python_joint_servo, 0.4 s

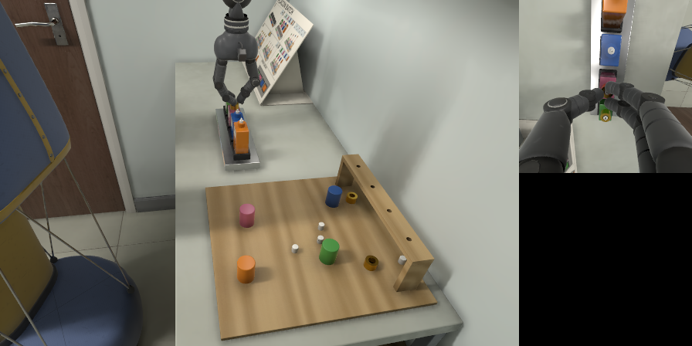R joints 126 -5 -108 97 -64 33 -2, 614 268 116, 0 0 -100, -96 -28 0, 1, tips 0 -14 177, 15 8 176, -15 9 176. Torso joints 535. Base. Camera 739 -586 531, -4 78 -62, 99 9 5
arm.servo_j([2.194, -0.091, -1.876, 1.695, -1.123, 0.567, -0.030])
arm.gripper.move(0.001)
arm.move_thumb(0.000, -0.014, 0.177)
arm.move_index(0.015, 0.008, 0.176)
arm.move_middle(-0.015, 0.009, 0.176)
torso.move(0.535)
base.move(0.000, 0.000, 0.000)

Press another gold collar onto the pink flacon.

arm.servo_j([2.169, -0.100, -1.892, 1.693, -1.115, 0.551, -0.037])
arm.gripper.move(0.010)
arm.move_index(0.015, 0.019, 0.180)
arm.move_middle(-0.015, 0.018, 0.180)
torso.move(0.533)
